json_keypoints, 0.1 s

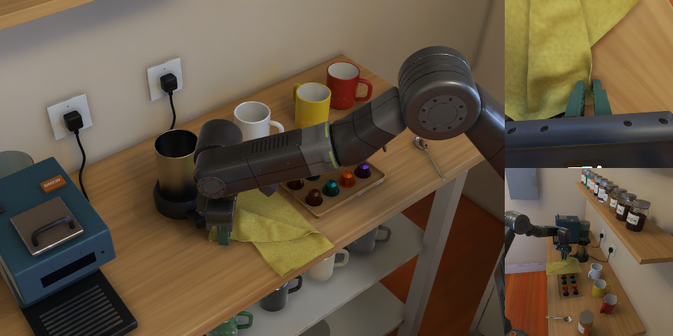R 82 672 876, 0 -1 -100, -100 -7 0, 11. Camera -697 498 1774, 73 11 -67, 15 -99 -1
{"arm": {"points": [81.9, 672.3, 995.7, 97.4, 672.8, 875.7, 66.5, 670.6, 875.7]}}

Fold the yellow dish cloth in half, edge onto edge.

{"arm": {"points": [81.9, 672.1, 995.7, 91.9, 672.3, 875.7, 72.0, 671.0, 875.7]}}
